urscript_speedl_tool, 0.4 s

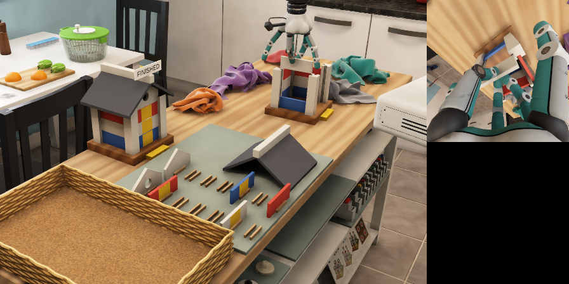R 265 494 1585, 3 100 1, 49 -3 87, 3, tips 0 -10 146, 89 -29 145, 6 8 146, -5 8 146, -89 -29 145. Base. Camera 696, 1 45 89, 100 -1 0

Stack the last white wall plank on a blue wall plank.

speedl(in_tool([0.000, 0.001, 0.019, 0.00, 0.00, 0.00]), a=5)
rq_move(224)
set_thumb([0.003, -0.002, 0.003])
set_index([0.000, 0.000, 0.000])
set_middle([0.000, 0.000, 0.000])
set_ring([0.000, 0.000, 0.000])
set_little([0.000, 0.000, 0.000])
set_base([0.000, 0.000, 0.000])
